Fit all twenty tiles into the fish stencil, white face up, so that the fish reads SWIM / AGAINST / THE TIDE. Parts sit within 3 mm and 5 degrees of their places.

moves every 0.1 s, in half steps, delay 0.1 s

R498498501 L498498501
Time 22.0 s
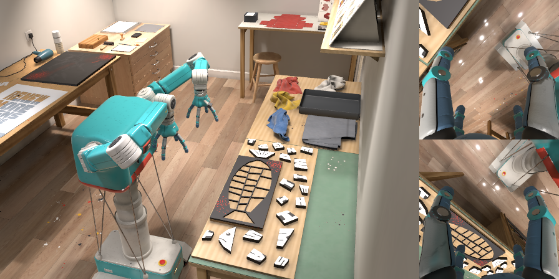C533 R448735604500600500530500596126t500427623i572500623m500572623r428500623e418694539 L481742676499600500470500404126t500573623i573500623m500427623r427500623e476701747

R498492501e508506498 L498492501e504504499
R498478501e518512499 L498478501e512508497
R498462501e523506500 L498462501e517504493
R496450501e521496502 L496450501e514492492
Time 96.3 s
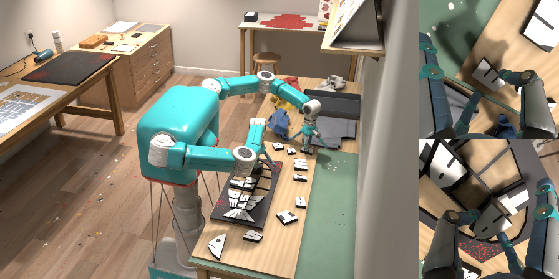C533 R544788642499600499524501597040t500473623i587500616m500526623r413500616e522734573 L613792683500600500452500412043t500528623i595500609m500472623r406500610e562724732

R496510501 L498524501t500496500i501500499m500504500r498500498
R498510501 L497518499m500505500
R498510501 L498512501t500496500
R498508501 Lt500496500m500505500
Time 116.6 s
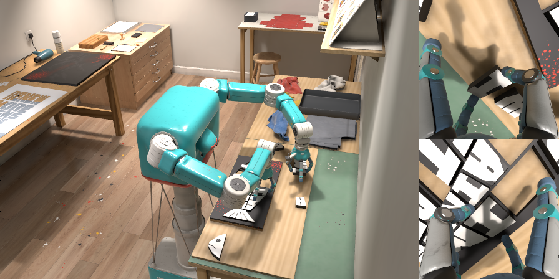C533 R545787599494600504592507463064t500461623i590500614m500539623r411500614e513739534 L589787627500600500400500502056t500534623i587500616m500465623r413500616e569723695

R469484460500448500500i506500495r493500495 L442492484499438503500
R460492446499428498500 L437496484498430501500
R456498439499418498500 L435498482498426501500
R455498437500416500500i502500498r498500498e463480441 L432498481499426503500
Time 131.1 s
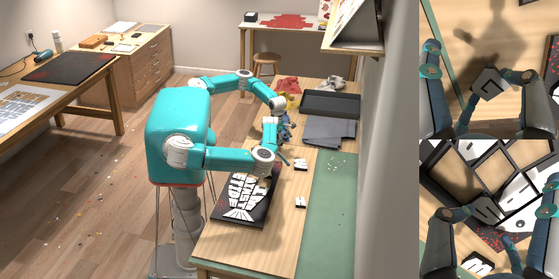C533 R559785636499600495524505597061t500463623i596500609m500537624r405500609e540734571 L571786686501600500537500407048t500530623i587500615m500469623r413500616e535727750

R550498403502492500500 L437496396500452500500
R550498405502492500500 L437498396498452500500
R552498404502492500500 L439498396498452500500
R552498402502490500500 L439498396500452500500
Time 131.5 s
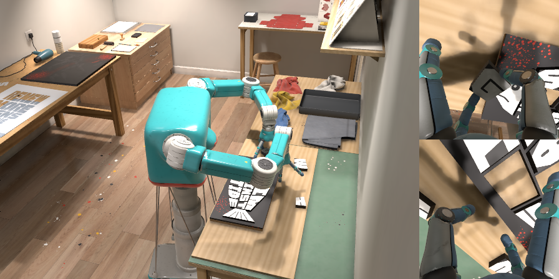C533 R572785612499600497517503598061t500463623i596500609m500537624r404500609e539733550 L556786660500600500570500428048t500530623i587500615m500469623r413500616e544733731

R552496400504490498500 L437498396500452500500
R550502403504492498500 L437500396500452500500
R550506407502492500500 L439504398498452500500
R539510425500494500500 L453510421498462500500
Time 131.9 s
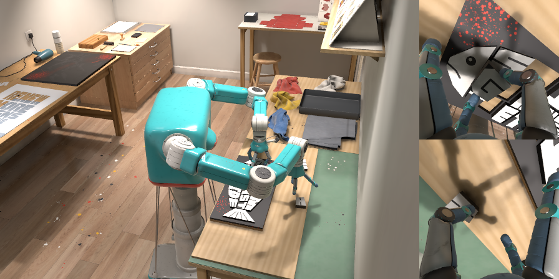C533 R583786591500600500510500599061t500463623i596500609m500537624r404500609e535732537 L543787638500600500590500457048t500530623i587500615m500469623r413500616e548738709

R525512450500496500500 L467512448500476500500
R511508477 L482506475500488500500
hold
hold
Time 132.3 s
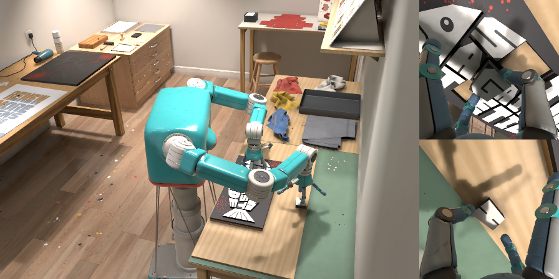C533 R587788584500600500508500600061t500463623i596500609m500537624r404500609e534733535 L539789631500600500595500468048t500530623i587500615m500469623r413500616e548740702

hold
R498508502 L498502500
R496520502 L498506498
R496526500 L498510498
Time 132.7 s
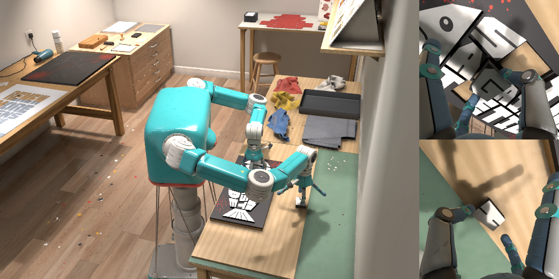C533 R587790585500600500508500600061t500463623i596500609m500537624r404500609e534733535 L539789631500600500595500468048t500530623i587500615m500469623r413500616e548740702

R498522500t500505500m500495500 L498510500
R498516500m500494500 L498510500
R498510500t500505500 L500510500502500498500
R498506500t500505500m500494500 L498508500
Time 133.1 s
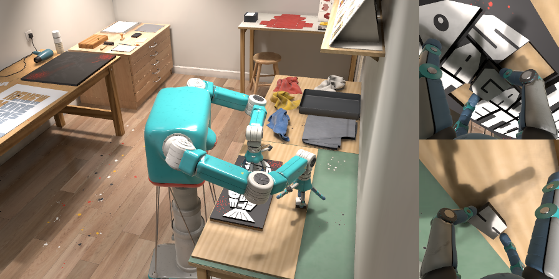C533 R587795585500600500508500600053t500467623i596500609m500533624r404500609e534736536 L539792630500600500595500468048t500530623i587500615m500469623r413500616e547742702

Rt500504499i499500500m500494498r501500501 L498506500
Rt500504499i498500502m500494498r503500502 L498504502
Rt500505499i497500503m500493498r504500503 L498504500
Ri498500502r503500503
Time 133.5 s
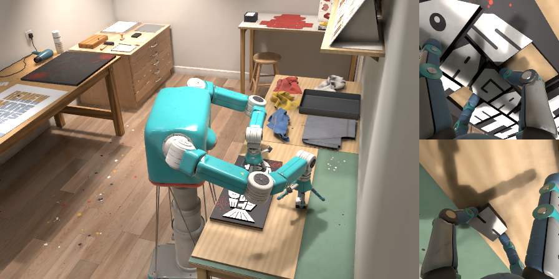C533 R587796585500600500509500600050t500468623i593500611m500531623r406500611e534737536 L539794630501600501595500468048t500530623i587500615m500469623r413500616e547743701

Rr505500504
Ri498500501r505500504
hold
Lt500497499m500504499
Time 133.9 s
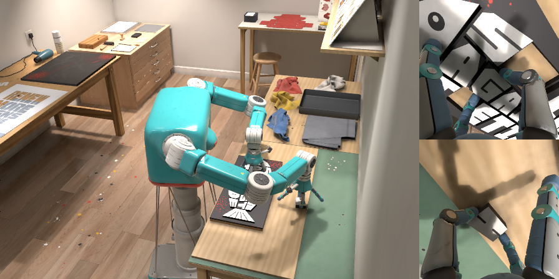C533 R587796585500600500509500600049t500469624i589500614m500531623r411500615e534737536 L539794630501600500595500468048t500530623i587500615m500469623r413500616e547743702

Lt500499500m500501500
L500498500500502500500t500501500m500499500
Lt500502500m500498500
L498496500500500500500t500504500m500497500
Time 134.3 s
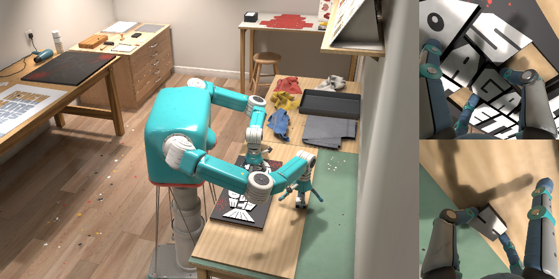C533 R587796585500600500508500600049t500469624i587500616m500531623r412500615e534737536 L539794630500600500594500467051t500532624i587500615m500467623r413500616e547743702

L498484500m500497500
L502470502t500503500m500497500
L519464509500498500500t500506500i505500497m500495500r495500497
R498492500 L539468518500496500500i506500496m500495500r493500495
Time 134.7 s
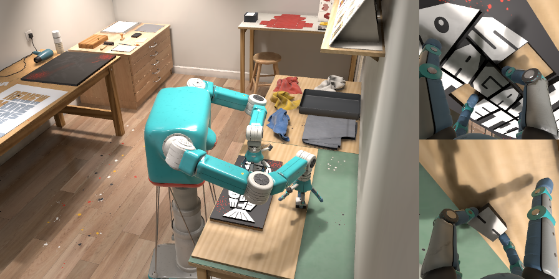C533 R587796585500600500508500600049t500469624i587500616m500531623r412500615e534737536 L541789631500600500595500468059t500536624i588500615m500464623r413500616e548740703

R498474500 L572480529500492500500i506500496r493500494
R496454502502502498500 L601490540500490500500i505500496r495500495
R485446513502514500500e503472492 L613496547500490500500i504500497
R470450526502528500500 L615496547500490500500
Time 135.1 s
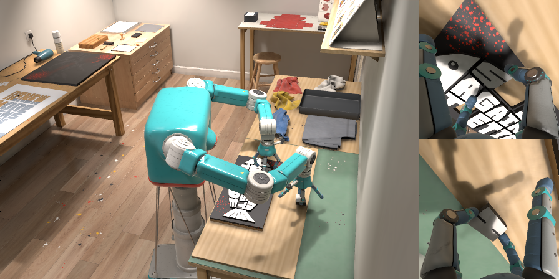C533 R586790585500600500510500599049t500469624i587500616m500531623r412500615e534735535 L558787638500600500596500473066t500540624i594500611m500461623r408500612e549737708

R447468548502548500500 L613498545500488500500r494500495
R426484563502564498500 L613498545500488498500
R416494572502572498500 L615502547500488498500r497500497
R416496572504574498500 L607506545500490498500r498500498
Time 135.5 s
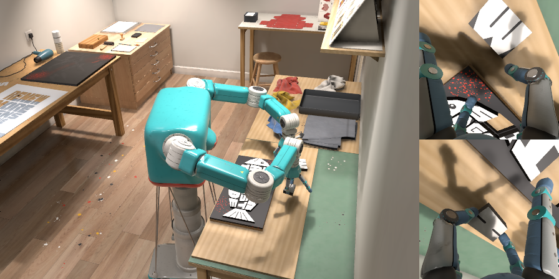C533 R574784596502600501547498588049t500469624i587500616m500531623r412500615e534733534 L583787647500600500598500481066t500540624i596500609m500460623r405500609e549733711

R416496572504576498500 L580512533500492500500
R414496572504576498500 L549514519r498500498
R414496572504576498500 L521510509500498498500r497500497
R416496572502576498500e510524557
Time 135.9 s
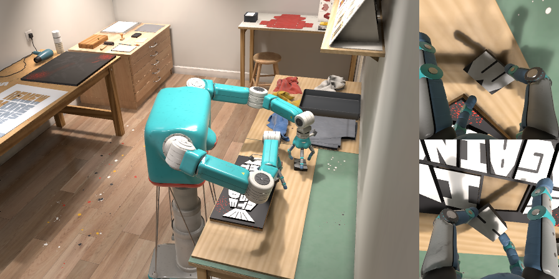C533 R554784613505600502590494544049t500469624i587500616m500531623r412500615e535740542 L599791654500600500599500486066t500540624i596500609m500460623r406500611e550732706

R417496574502576498500e514506567 L498498500
R417496574502576498500e521480571
R416500572500576498500e519476581
R420504567500572496500e514476587
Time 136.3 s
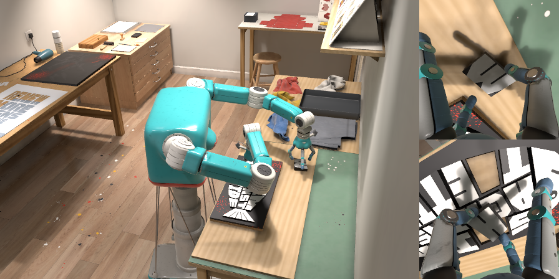C533 R538784627507600500600493497049t500469624i587500616m500531623r412500615e538740553 L599791654500600500599500487066t500540624i596500609m500460623r406500610e550732707

R437506552500554498500e505490572
R460506531500534500500e499504544
R481504513500518500500
hold
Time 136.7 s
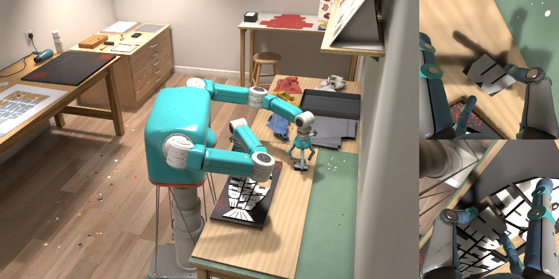C533 R527786637508600497592491462049t500469624i587500616m500531623r412500615e539738569 L599791654500600500599500487066t500540624i596500609m500460623r406500610e550733707

hold
hold
R498502498502500502500 L498508500
R498506500 L498518500
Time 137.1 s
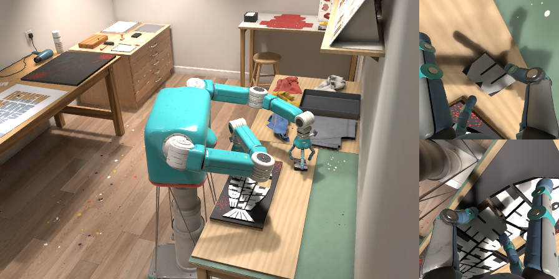C533 R527786637508600497592491462049t500469624i587500616m500531623r412500615e539738569 L599791654500600500599500487066t500540624i596500609m500460623r406500610e550732707

R498510500502500502500 L498524498
R498514500 L498522500t500495500m500504500r498500498
R498512500 L498518500m500505500
R498510500 L498512500t500494500i500500499m500505500
